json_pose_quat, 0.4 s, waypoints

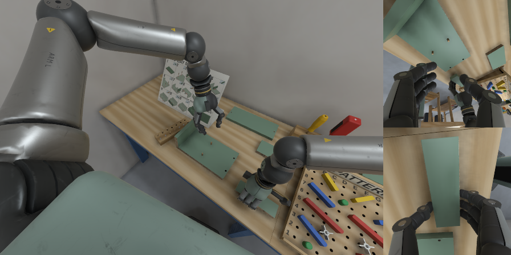R 366 -109 32, -1 0 -100, -98 21 1, 47, tips 0 -34 145, 23 30 146, 0 30 147, -23 30 146. L 498 127 187, -16 -33 -93, 58 -79 18, 46, tips 0 35 145, 23 -29 147, 0 -29 147, -23 -29 147. Base. Camera 125 34 638, 57 27 -77, 43 -90 0
{"right": {"position": [0.366, -0.109, 0.032], "rotation": [0.001, 0.630, -0.776, -0.003], "gripper": 0.047, "thumb": [0.000, -0.034, 0.145], "index": [0.023, 0.030, 0.146], "middle": [0.000, 0.030, 0.147], "ring": [-0.023, 0.030, 0.146]}, "left": {"position": [0.498, 0.127, 0.187], "rotation": [0.137, 0.938, 0.292, -0.128], "gripper": 0.046, "thumb": [0.000, 0.035, 0.145], "index": [0.023, -0.029, 0.147], "middle": [0.000, -0.029, 0.147], "ring": [-0.023, -0.029, 0.147]}, "base": [0.000, 0.000, 0.000]}

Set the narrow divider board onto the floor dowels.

{"right": {"position": [0.375, -0.063, 0.086], "rotation": [-0.083, 0.747, -0.655, -0.079], "gripper": 0.031, "thumb": [0.000, 0.005, 0.128], "index": [0.023, 0.007, 0.139], "middle": [0.000, 0.007, 0.140], "ring": [-0.023, 0.007, 0.139]}, "left": {"position": [0.493, 0.132, 0.209], "rotation": [0.197, 0.964, 0.127, -0.129], "gripper": 0.042, "thumb": [0.000, 0.031, 0.145], "index": [0.023, -0.028, 0.147], "ring": [-0.023, -0.028, 0.146]}, "base": [0.000, 0.000, -0.001]}
